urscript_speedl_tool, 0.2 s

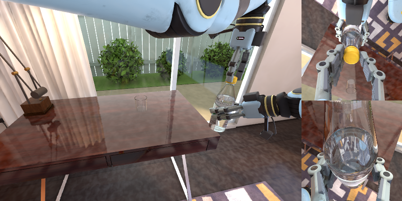R 261 277 436, -58 50 64, 74 0 67, 60. L 272 141 424, -1 100 0, -73 -1 -69, 30. Head 34 28. Camera 476, 0 47 88, 100 0 0

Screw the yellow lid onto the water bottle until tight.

speedl(in_tool([0.000, 0.000, 0.000, 0.00, 0.00, 0.00]), a=5) # right
rq_move(121) # right
speedl(in_tool([0.000, 0.000, 0.000, 0.01, 0.01, 0.52]), a=5) # left
rq_move(255) # left
set_head([0.00, 0.00])
